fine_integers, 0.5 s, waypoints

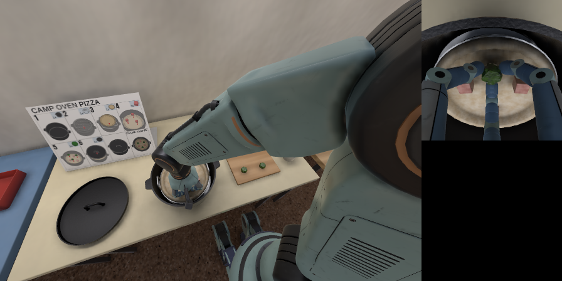R 254 215 90, 1 -1 -100, 50 87 0, 23, tips 0 -20 146, 17 10 147, -16 10 146. Base. Camera 53 188 619, 58 -18 -79, -30 -95 0
25391,21529,9004,8088,30219,-41,2314,0,-1962,14620,1725,989,14667,-1648,985,14641,0,0,0

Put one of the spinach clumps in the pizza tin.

25417,21672,8195,8119,30220,65,840,0,-1662,14520,1325,689,14467,-1248,685,14441,1,-7,2
